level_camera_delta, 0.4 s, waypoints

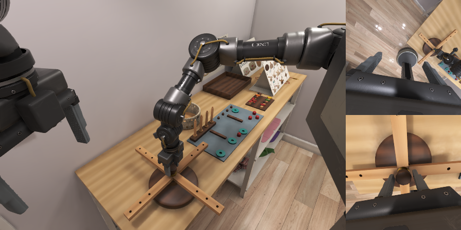R -37 631 509, -2 100 2, 57 -1 82, 48. L -179 201 177, 0 100 0, 28 0 96, 110. Camera 1552, -3 58 82, 100 5 0

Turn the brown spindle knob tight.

R500500499500402500500 L500500500
